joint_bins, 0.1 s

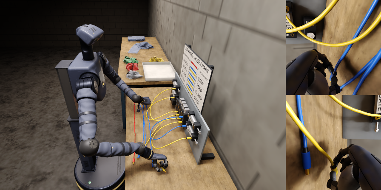R joints 9 61 -45 93 -12 -34 32, 511 -465 29, 32 -60 -73, 88 47 0, 1, tips 17 35 106, 20 58 108, 6 44 63, -10 41 56, -22 41 51. L joints 21 30 -62 99 -20 -95 44, 463 245 30, -1 68 -73, -100 -1 0, 3, tips 17 -34 107, 18 -58 109, 6 -45 62, -10 -42 55, -22 -42 50. Torso joints 784. Base. Camera 320 -1067 989, 7 84 -54, 100 -7 1

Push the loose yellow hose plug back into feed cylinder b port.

128 128 128 128 128 128 128 0 128 128 128 128 128 128 128 128 128 128 128 128 128 128 128 128 128 128 128 128 128 128 1 128 128 128 128 128 128 128 128 128 128 128 128 128 128 128 128 128 128 128
